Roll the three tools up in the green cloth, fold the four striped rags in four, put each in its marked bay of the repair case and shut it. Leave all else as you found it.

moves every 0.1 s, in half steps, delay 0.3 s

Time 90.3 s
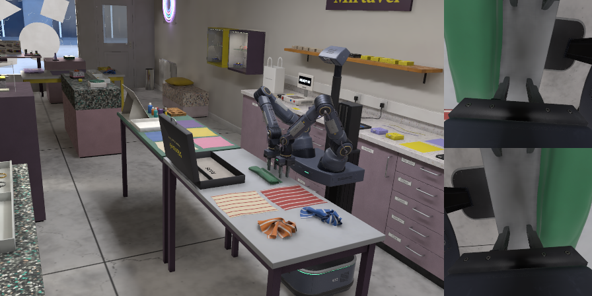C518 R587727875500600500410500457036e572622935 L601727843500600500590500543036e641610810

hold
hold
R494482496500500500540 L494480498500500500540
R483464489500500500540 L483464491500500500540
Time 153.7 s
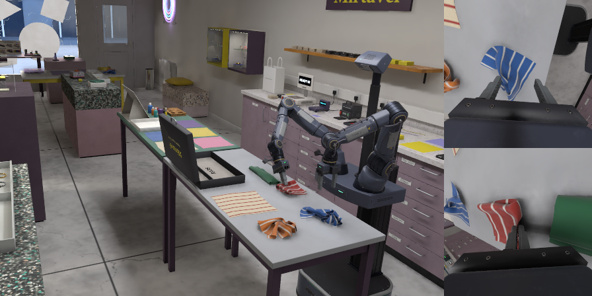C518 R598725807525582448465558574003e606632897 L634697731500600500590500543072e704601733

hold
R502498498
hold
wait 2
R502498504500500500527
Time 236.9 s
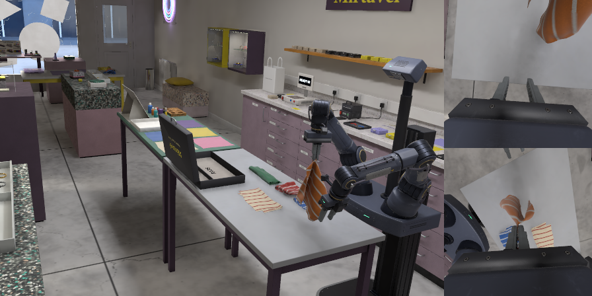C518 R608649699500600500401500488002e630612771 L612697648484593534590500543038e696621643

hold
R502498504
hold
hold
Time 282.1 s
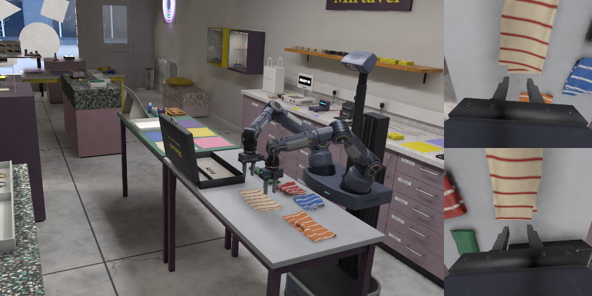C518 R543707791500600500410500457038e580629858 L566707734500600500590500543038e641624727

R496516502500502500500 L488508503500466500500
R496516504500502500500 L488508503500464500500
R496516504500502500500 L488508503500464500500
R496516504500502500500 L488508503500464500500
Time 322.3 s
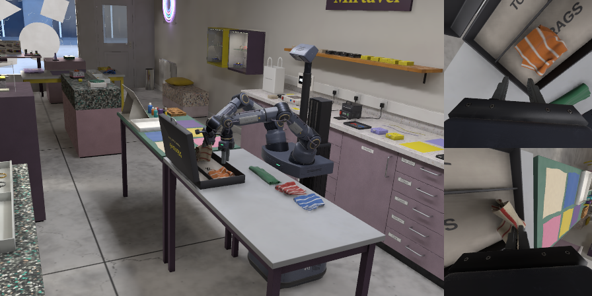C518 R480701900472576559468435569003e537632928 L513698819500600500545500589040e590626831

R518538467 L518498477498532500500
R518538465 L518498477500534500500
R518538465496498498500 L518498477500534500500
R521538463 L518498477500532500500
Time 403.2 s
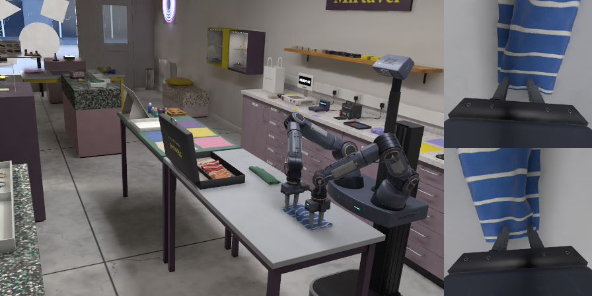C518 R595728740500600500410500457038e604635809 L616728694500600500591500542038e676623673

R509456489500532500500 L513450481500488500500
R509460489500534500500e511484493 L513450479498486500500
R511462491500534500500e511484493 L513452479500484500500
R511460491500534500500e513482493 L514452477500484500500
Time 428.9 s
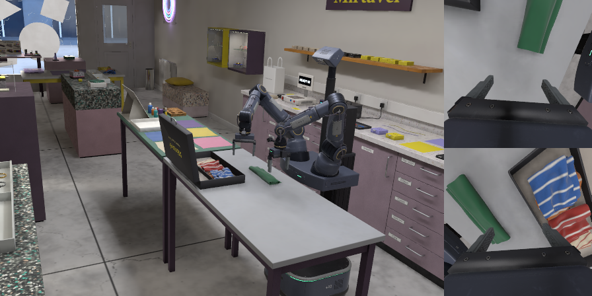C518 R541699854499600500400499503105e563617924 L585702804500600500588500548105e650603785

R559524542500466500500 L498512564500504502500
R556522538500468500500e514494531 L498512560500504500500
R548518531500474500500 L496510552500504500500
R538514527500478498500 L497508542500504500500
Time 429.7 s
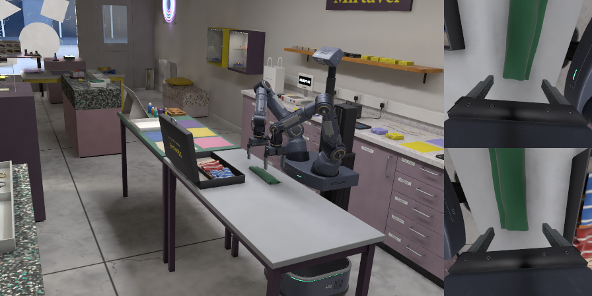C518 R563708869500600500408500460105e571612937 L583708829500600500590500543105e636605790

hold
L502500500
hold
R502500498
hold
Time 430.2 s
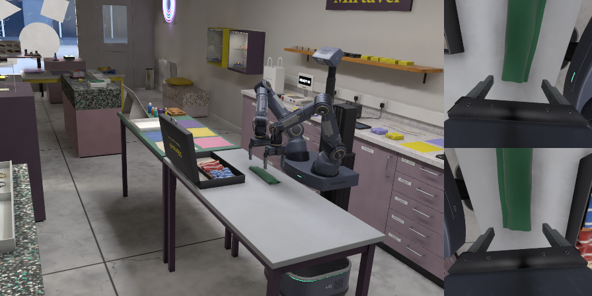C518 R564708870500600500410500457105e572611938 L583708830500600500590500543105e635605791

R502498498
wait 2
R502510496500502500492 L500508504500502500492
R505522492 L495520508
R507532488500502500500 L491532509500502500500
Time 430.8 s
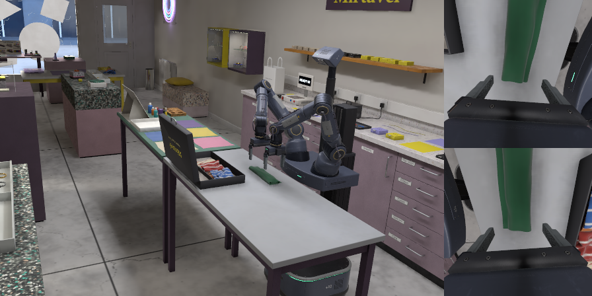C518 R565708869500600500410500457105e572611937 L583708830500600500590500543105e635605791

R507538488500504500492 L487538511500504502500
R507540486500504500492 L489540513
R507542486500502500495 L489542513500504500492
R505542490500502500500 L493542510
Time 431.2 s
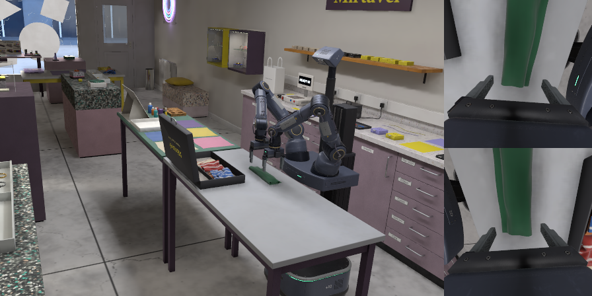C518 R565713867500600500409500459093e569613935 L582713831500600500591500541099e630607791

R504542494 L495542508
R504536496 L500536504
R504530498 L500530502e478518497
R502520498 L502522502
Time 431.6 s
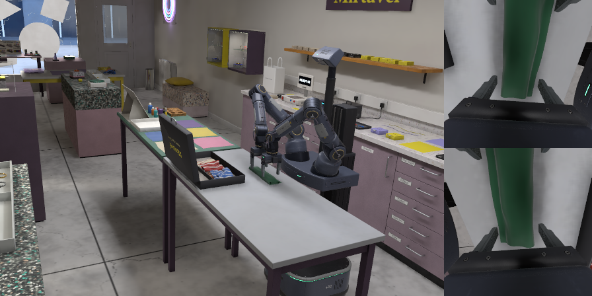C518 R566723865500600500408500460088e563617929 L579722834500600500592500539089e622611793

R502514500 L502514500
R500506500 L502506500
hold
hold
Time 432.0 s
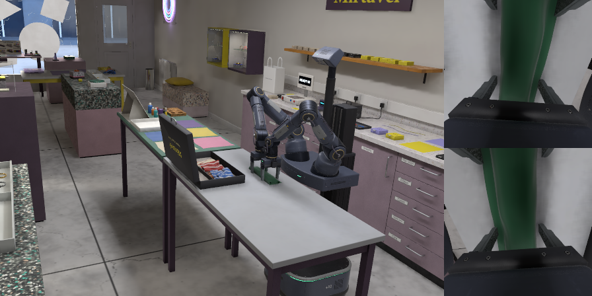C518 R566729864500600500408501460088e560621925 L579729834500600500592500539089e617615793

hold
R502500500500500500493 L502498500500500500493
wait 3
R502498500500500502493
L500500500500500502493
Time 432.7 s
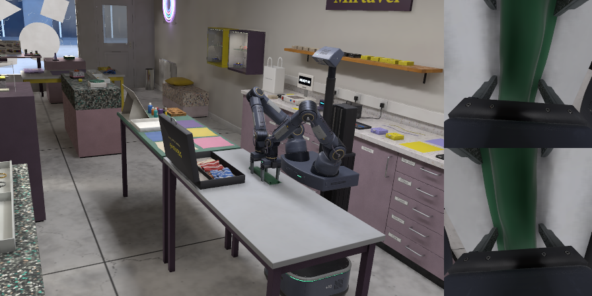C518 R566729865501600500408501460088e559621925 L579729834500600500592500539089e617615793

R502500500500500500493
L502498500500500500493
R502500500500500500493
L502500500500500500493
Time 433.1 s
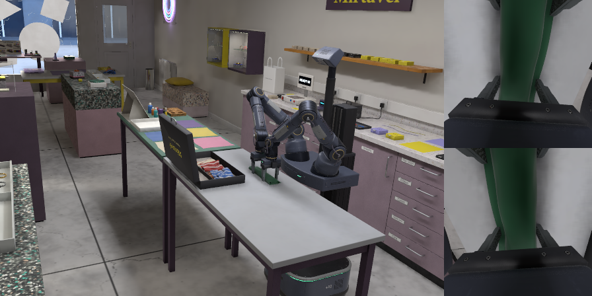C518 R566729864500600500408500460075e559621925 L579729834500600500592500539075e617615793

R502498502498500502493
L502500500500500500493
R500500500500500500493
L502498500500500500493
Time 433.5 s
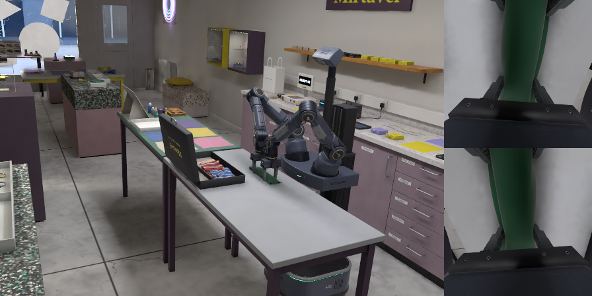C518 R566729864501600500408501460061e559621925 L579729834500600500592500539061e617615793

R502500500500500500493
L502500502500500500493
R502500500500500502493
L502498500500500502493
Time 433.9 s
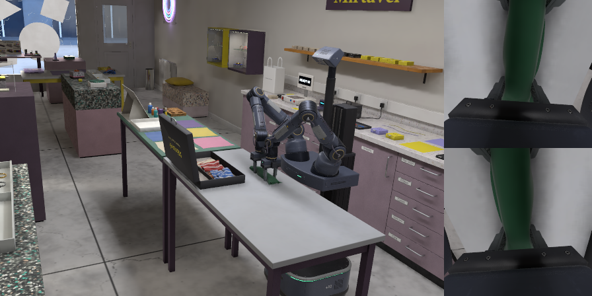C518 R566729865500600500408500460047e559621925 L579729834500600500592500539047e617615793

R500500500500500500493
L500500500500500500493
R502500500500500500493
Re494506502
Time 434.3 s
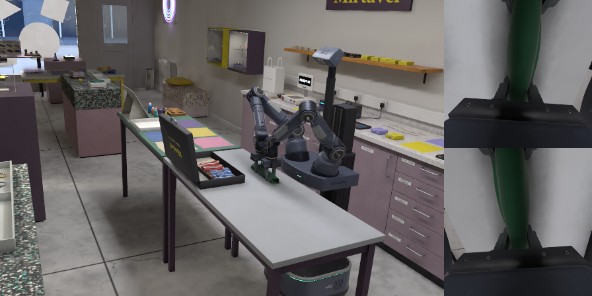C518 R566729865500600500408500460033e560621925 L579729834500600500592500539035e617615793

R504500500500500500493 L502502500500500502493
L502498500
R502500500500500500493 L502498500500500500493
hold
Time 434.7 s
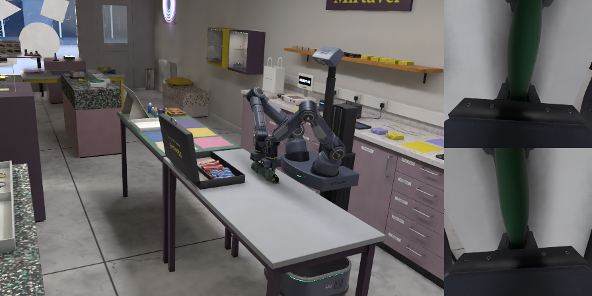C518 R566729865500600500408500460023e559621925 L579729834500600500592500539028e616615793

hold
hold
R502496500 L502496500
R502492500 L502492500
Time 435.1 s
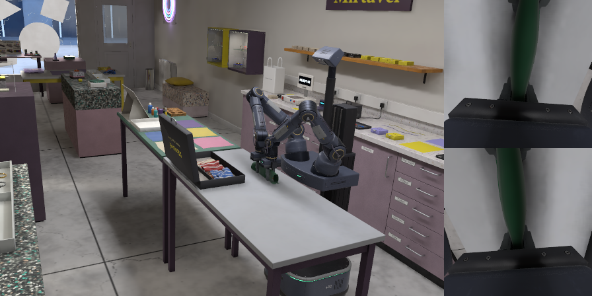C518 R566729865500600500408500461016e559622925 L579729834500600500592500539021e616615793

R502488500 L502488500
R502484500 L502484500
R502484500 L502484500
R502484500 L502484500
R502486500 L500484500
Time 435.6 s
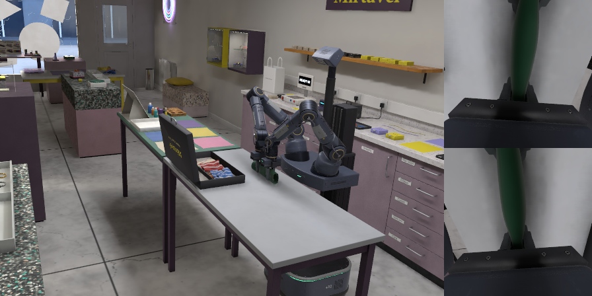C518 R566728864500600500408500461016e559621926 L579727834500600500592500539021e617615793

R502488500 L500486500
R502490502 L502490500
R502492502 L502492500
R502494502
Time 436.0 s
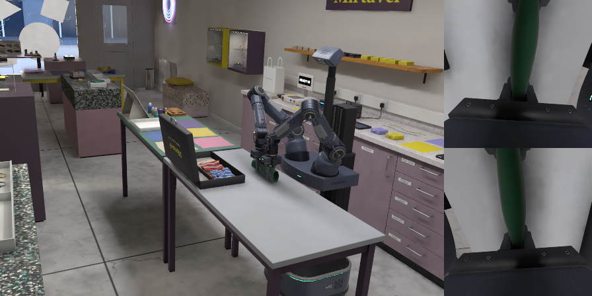C518 R566725864500600500408500461016e561619927 L579724834500600500592500539021e619613793

hold
hold
R502500500
hold
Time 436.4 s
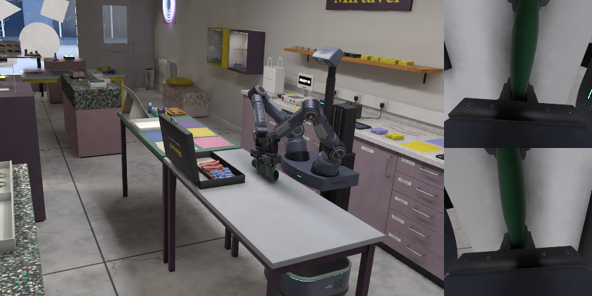C518 R566723865500600500408500461016e562619928 L579723834500600500592500539021e620613793

L502498500
B500499500
B500497500
B500496500
B501495501
B501494501
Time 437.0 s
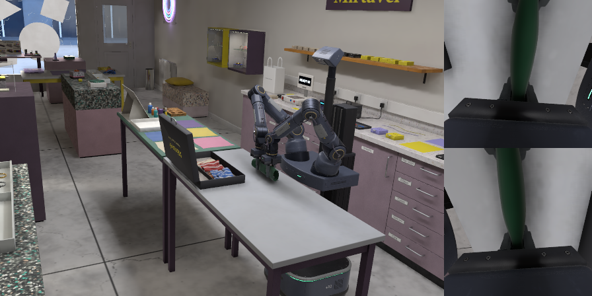C518 R566723865500600500408500461016e562619928 L579723834500600500592500539021e620613793

B501493501
B500493500
B501492500
B501491501
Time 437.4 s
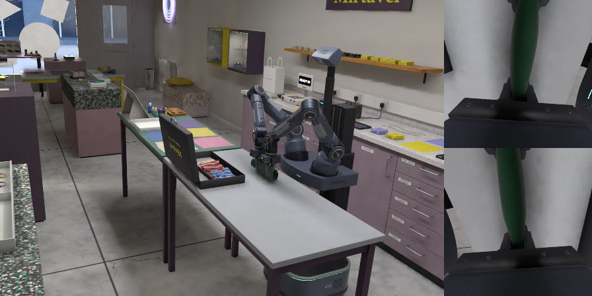C518 R565723866500600500408500461016e560619929 L578723836500600500592500539021e619613794

B501491501
B501490501
B501490501
B501489501
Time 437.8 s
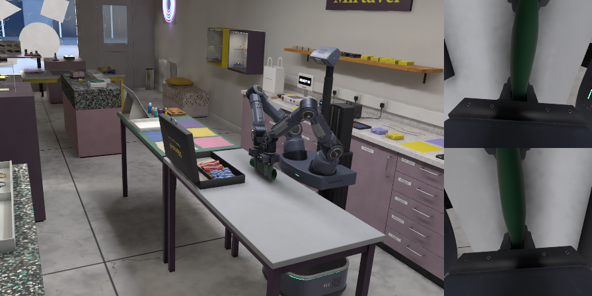C518 R563723869500600500408500461016e559619932 L576723839500600500592500539021e618613797

B501489501
B501489501
B501489501
B501489500
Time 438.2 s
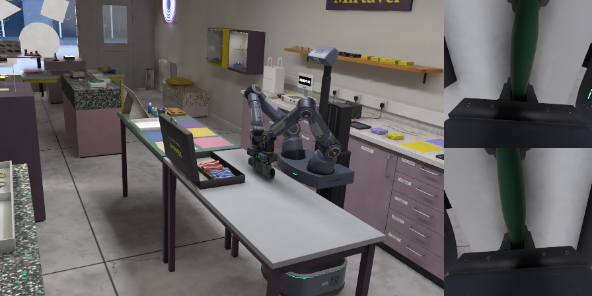C518 R561723872500600500408500460016e556619936 L574723842500600500592500540021e616613801

B501489501
B501490501
B501490501
B501491500
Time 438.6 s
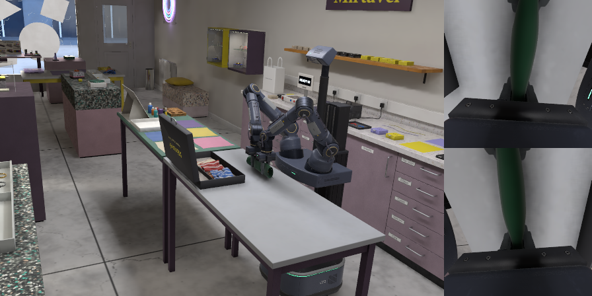C518 R559723876500600500408500460016e554619939 L572723846500600500592500540021e614613805

B501492501
B501492501
B501493501
B500494500
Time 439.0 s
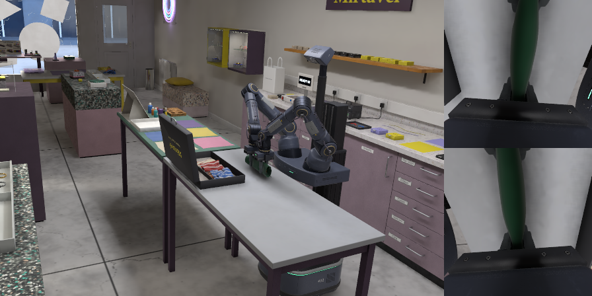C518 R557723880500600500408500460016e552619943 L570723850500600500592500540021e612613809

B500495500
B500495500
B501496500
hold
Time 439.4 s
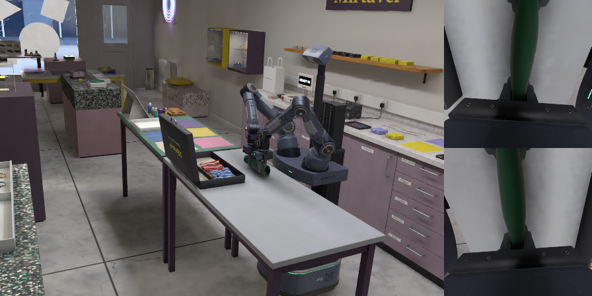C518 R555724882500600500409500460016e550619945 L569723852500600500592500540021e610613811

B500499500
B500496501
B501487502
B502478502
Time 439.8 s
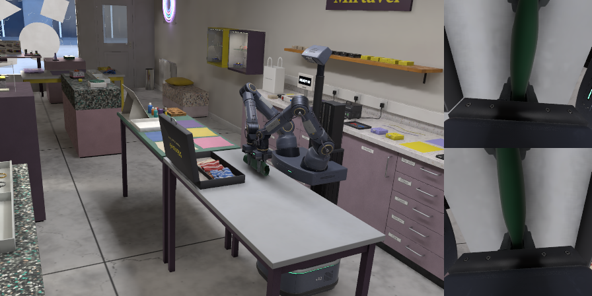C518 R554724884500600500408500460016e549619947 L568723854500600500592500540021e609613812

B502478502
hold
hold
hold
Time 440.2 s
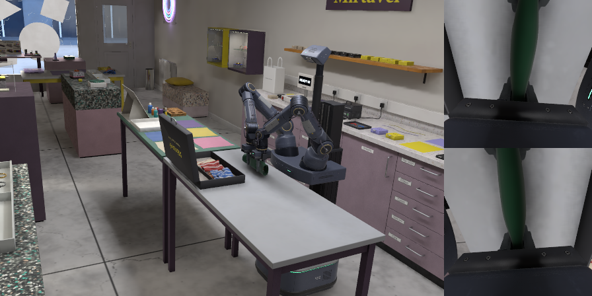C518 R553723886500600500409500459016e547619950 L567723856500600500591500541021e607613816

hold
hold
hold
hold
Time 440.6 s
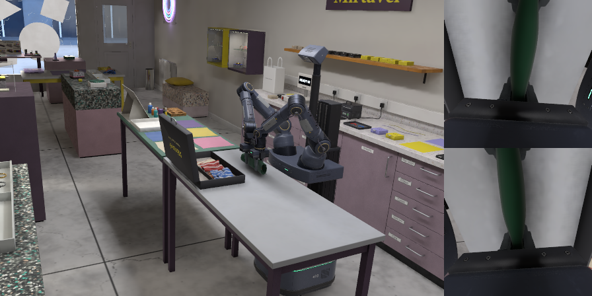C518 R551723889500600500409500459016e545619952 L565723859500600500591500541021e606612819

hold
R498488500 L498488500
R492476499500498502500 L492476499500498502500
R482460499498498504500 L484460497498498504500
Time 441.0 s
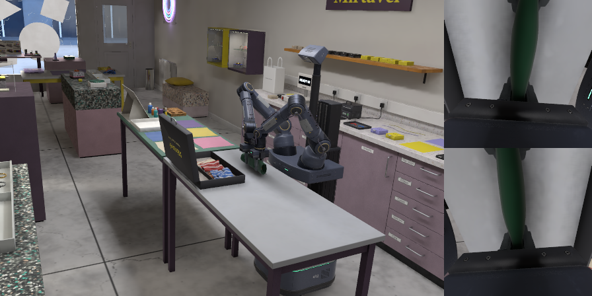C518 R551724890500600500409500459016e545619953 L564723860500600500591500541021e606613819

R474448496498498506500 L476448496498498506500
R468448494498498506500 L468446494498498506500
R461452489498498506500 L461450487498498506500
R453460483498498506500 L453460483498498506500
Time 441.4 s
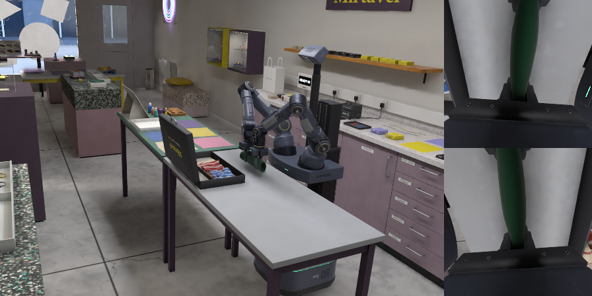C518 R548719889499600499409499459016e547617955 L562719859499600500591501541021e608611819

R449468479498498506500 L447468476495498508500
R445478476498500506500 L446478474
R445484476500500506500 L446484474498500506500
R446488474500498506500e477520484 L444486472497500508500
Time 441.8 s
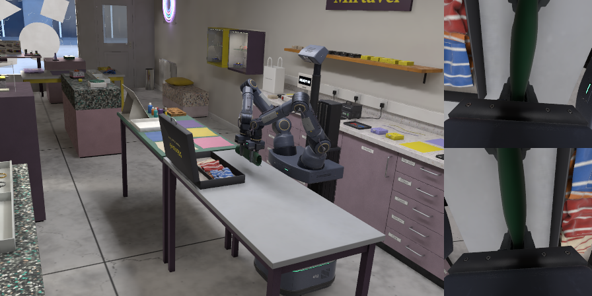C518 R540709887495600497410494458016e551614957 L554709857495600498590505542021e611609819

R444488472498498506500 L444486470495498508500
R444490472498500506500 L444488470496498506500
R444490472498500506500 L442488470498500506500
R444490472498500506500 L444490470498500506500
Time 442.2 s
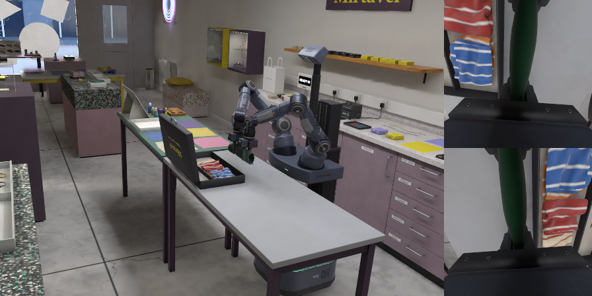C518 R528705882491600496410490458016e547617955 L542705852491599496590510542021e608611819

R444490472498500506500 L444490472498498506500
R444492474498500506500 L442490472498498506500
R444494474498498506500 L444494472498500506500
R442498472498498506500e478530472 L442496470495500508500
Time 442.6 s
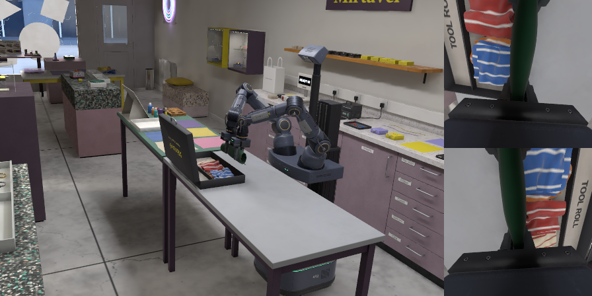C518 R515703876488599494410486458016e544620951 L530703846487599494590514542021e603615819

R444500472498500506500e478532470 L444498470
R442500472498500506500e480532469 L444498472498498506500
R444502474499500508500e482530467 L444500472498498506500
R442502472499500508500 L442500472498500506492
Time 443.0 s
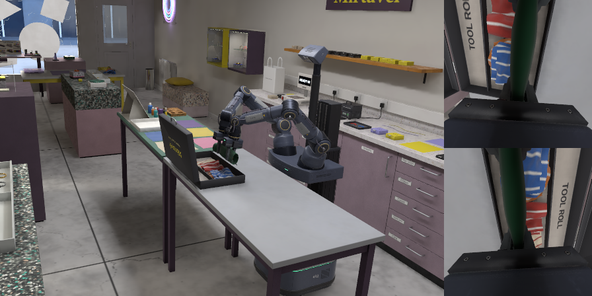C518 R503702870484598492411482458016e540625945 L517703840483598492589518542021e597620819

R442504472498500506500 L442502472498500506500
R444504472498498506500 L444502472496498506500
R444506472498498506500 L444504472496500506500
R444508472498500506500 L444508472498500506500
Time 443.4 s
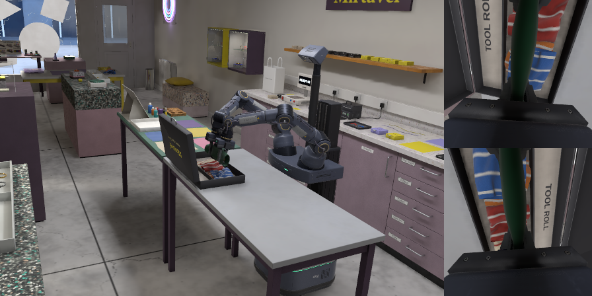C518 R490703864480598491412478459016e536631939 L504703834480598491588522541020e590627821

R446514472 L446514470498498506500
R448524474498500504500 L450522473
R453530477 L453528477
R463532483 L463532481
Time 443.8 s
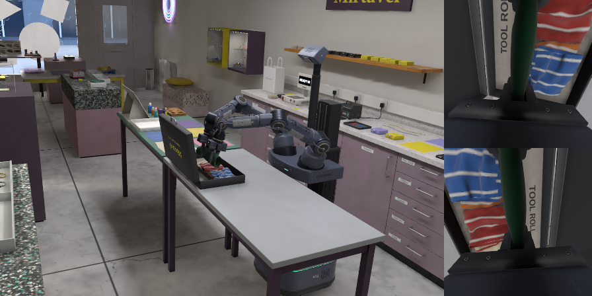C518 R478704858477597489412475459016e533638931 L492704828477597489588525541020e583636824

R473530486 L473528486
R483522491 L483520489498500504500
R490514493 L488512493
R496506498 L496504496500498502500
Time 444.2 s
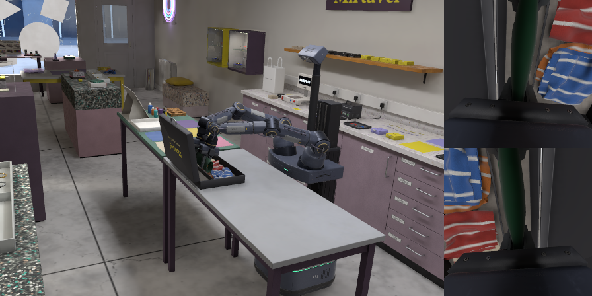C518 R468710853476596488413473459016e532648921 L482711823476596489587526541020e575649830

hold
hold
hold
L504498500
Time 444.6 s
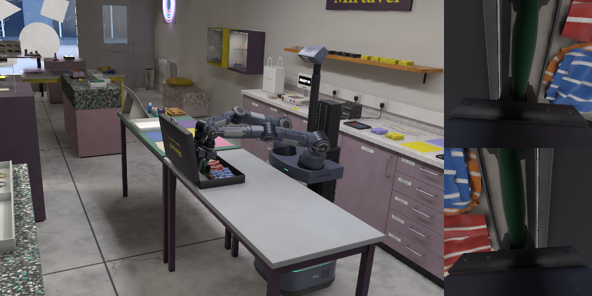C518 R464714852476596488413473459016e532652917 L478714822475596488587528541020e572656833

hold
hold
R502504500 L502504500
R500510498500498502500 L500510498
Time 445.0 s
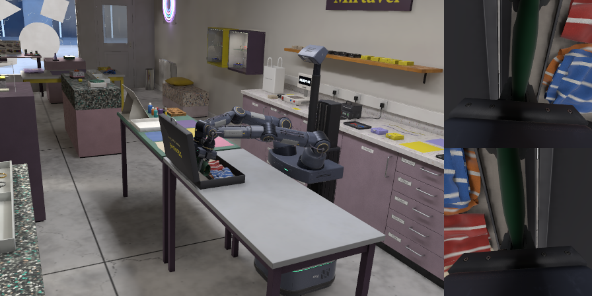C518 R464714852475596488413473459016e532652917 L478714822475596488587528541020e572656833

R498516498 L498516498498498502500
R498520498500500502500 L498518498498500504500
R498522498500500502500 L498520498
R498522498 L498520498
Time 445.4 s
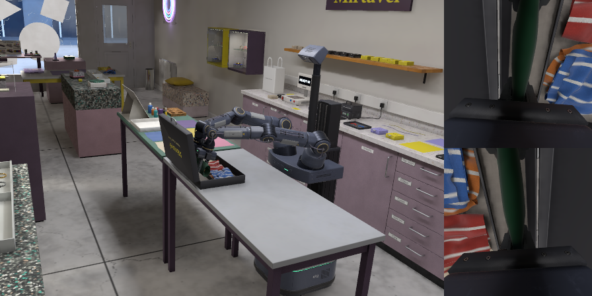C518 R464715852475596488413472459016e532653917 L478716822475596488587528541020e571658833

R498522498500500502500 L498522498500498502500
R500522500 L500522500
R506518500 L504518500
R508514503 L508514503
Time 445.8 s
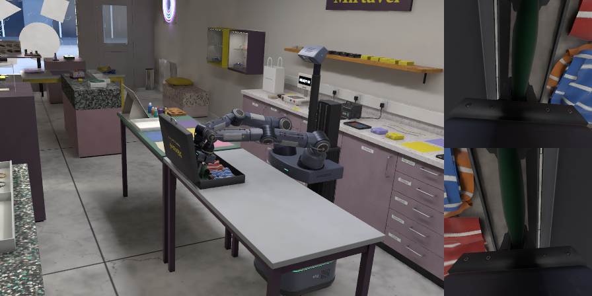C518 R463720851474596488413471459016e531656916 L477720821474596488587529540020e571660833

R508510503 L508510503
R508508503 L508508503
hold
R506504500498498500492
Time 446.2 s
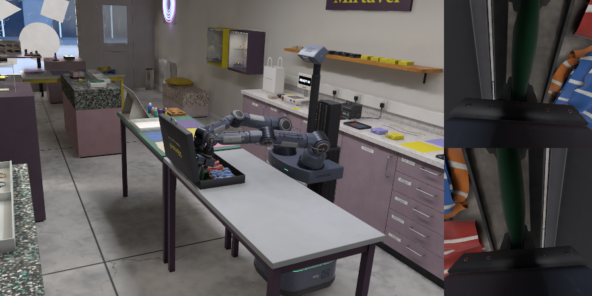C518 R462725851473596488413470460016e531658916 L477725821473596487586530541020e571662833

hold
R502504500500500500500
L502498500
hold
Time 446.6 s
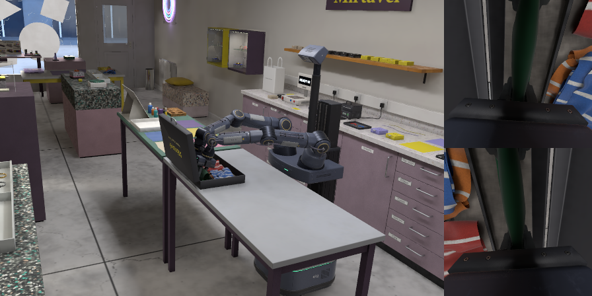C518 R463726851473595487414470459016e531657917 L477726821473595487586530541020e571661832

hold
R502504502
L502498502500500502500
hold
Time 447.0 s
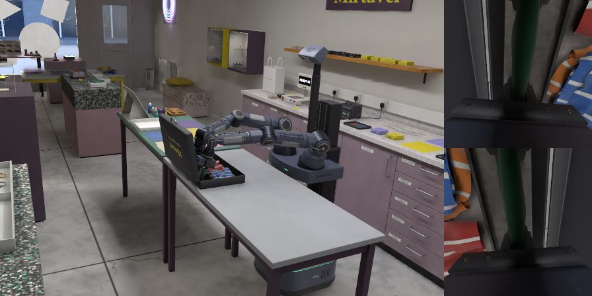C518 R463726851473595487414470459016e531657917 L477726821473595487586530541020e571661832

hold
hold
R502502500500500500536 L504496500500500500532
R502500500
